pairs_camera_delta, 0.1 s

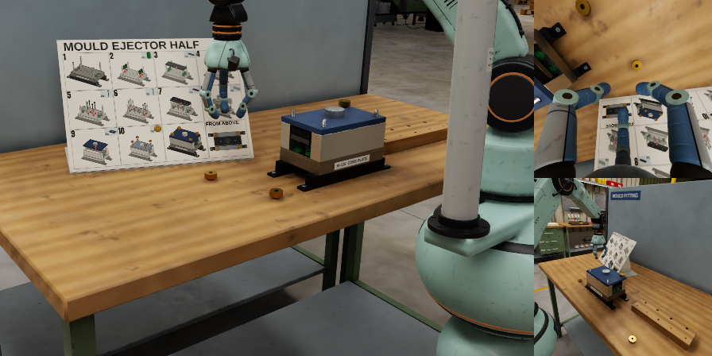R -85 -143 1315, -2 94 35, -95 -13 29, 42, tips 0 -29 146, 25 15 146, -25 15 146. Base. Camera 1380, 4 -94 -35

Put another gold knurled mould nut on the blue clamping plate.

position x=-28 y=+50 z=+4 rotation rx=+0.6 ry=-19.9 rz=-6.7 grip=-1 thumb thumb_x=+0 thumb_y=+1 thumb_z=+0 index index_x=+0 index_y=+0 index_z=+0 middle middle_x=+0 middle_y=+0 middle_z=+0 | base forward=+0 left=+0 turn_left=+0.0
